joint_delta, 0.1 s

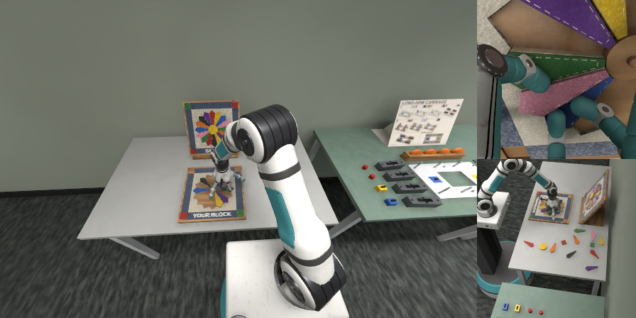R joints -28 35 109 -3 35 2, 507 232 25, 2 -3 -100, 88 47 0, 29, tips 0 -23 133, 104 -34 136, 13 17 132, -14 19 133, -104 -34 137. Torso joints 654. Base. Camera 20 184 797, 66 -4 -75, -5 -100 0

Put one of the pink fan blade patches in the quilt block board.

R500501500500499500502t500499500i500500500m500501500r500501500l499500499 B500500500
